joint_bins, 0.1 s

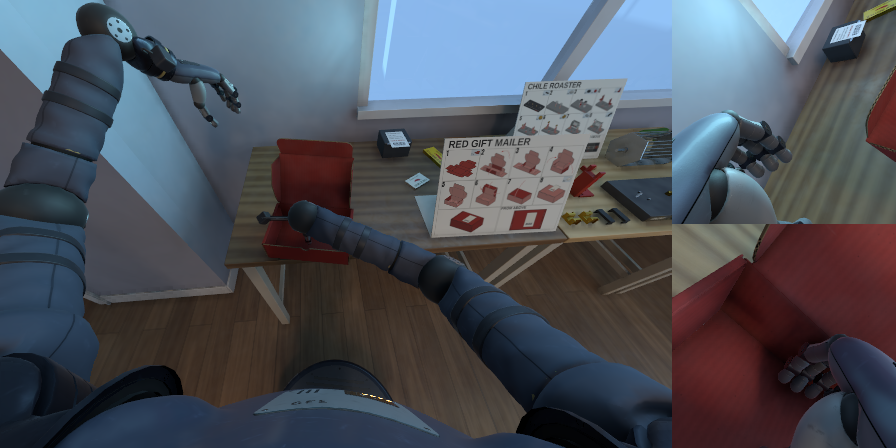R joints 50 -4 -72 78 13 -83 67, 539 127 828, 0 0 -100, 100 8 0, 60, tips 15 10 124, 21 85 125, 4 84 125, -13 85 122, -27 87 109. L joints 74 47 -40 72 79 -79 -17, 668 337 1129, 12 -7 -99, -84 53 -14, 52, tips 15 -13 124, 21 -80 126, 4 -81 125, -12 -81 122, -27 -83 110. Torso joints 700. Base. Head 5 52. Camera 126 7 1404, 61 5 -79, 9 -100 0

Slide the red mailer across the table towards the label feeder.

135 127 124 120 136 134 127 158 128 128 128 128 128 128 128 128 128 128 128 128 128 128 128 128 128 128 128 128 128 128 139 128 128 128 128 128 128 128 128 128 128 128 128 128 128 128 127 128 128 128 128 128
